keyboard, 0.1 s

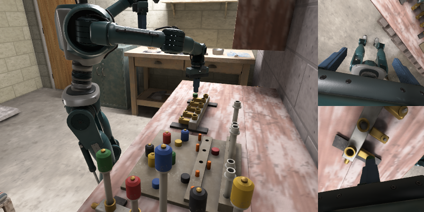R 194 373 1057, 0 100 -1, -92 -1 -39, 0. L -88 69 1169, 0 100 0, 25 0 -97, 110. Base. Camera 458, 0 40 92, 100 0 0

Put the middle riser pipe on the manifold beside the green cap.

R> a3 r7 s19
